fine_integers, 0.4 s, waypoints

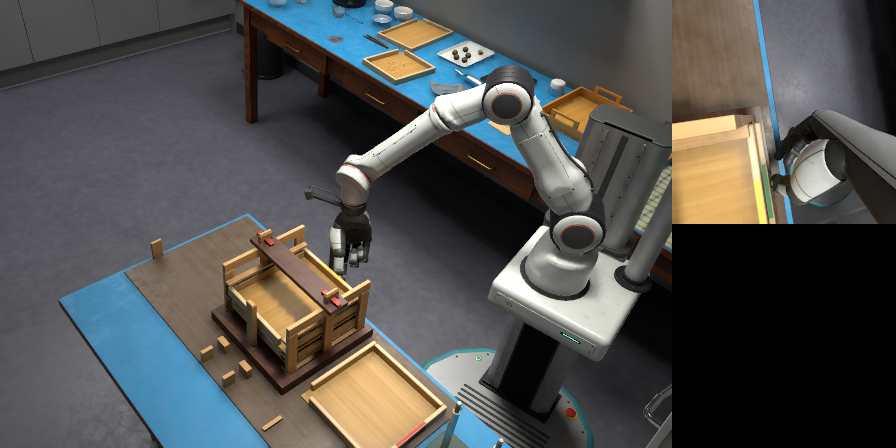R 343 -453 60, 58 39 -71, -59 -40 -70, 24, tips 21 44 177, 34 89 178, 9 90 178, -14 57 93, -31 55 85. Base. Camera 1330 203 1255, -63 -43 -65, -61 79 7
34344,-45343,5954,-21303,11344,-4633,2391,2081,4400,17688,3351,8870,17832,916,8971,17823,-1442,5672,9345,-3060,5513,8453,0,0,0

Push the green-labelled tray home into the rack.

35113,-45449,5894,-21289,11350,-4641,2483,2114,4320,17711,3348,8882,17785,914,8967,17826,-1457,5698,9351,-2939,5559,8425,-2,-12,1
